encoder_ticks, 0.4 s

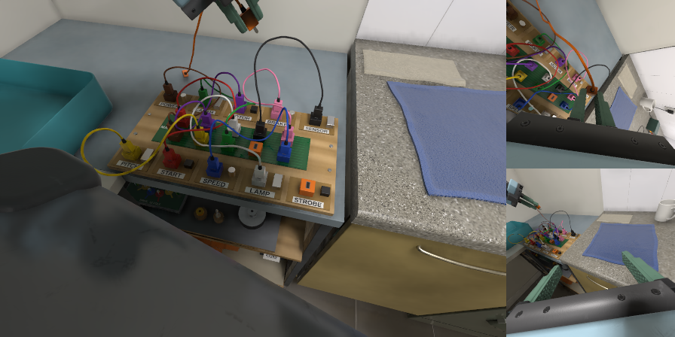R joints 96 110 -56 127 -31 41 -51, 413 -353 1100, 59 70 -40, 77 -64 1, 110. L joints 150 55 -91 123 85 -81 120, 510 214 1113, 61 -9 -79, 59 -62 52, 17. Torso joints 371. Base. Head 28 55. Camera 191 34 1261, 51 27 -82, 47 -88 0
3142,3303,1407,3490,1693,2516,1462,110,3756,2672,1009,3445,3012,1124,3410,17,371,0,0,2048,2367,2674

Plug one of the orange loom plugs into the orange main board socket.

3142,3303,1408,3490,1693,2515,1463,110,3719,2548,895,3589,2879,1050,3346,0,371,0,0,2048,2367,2674
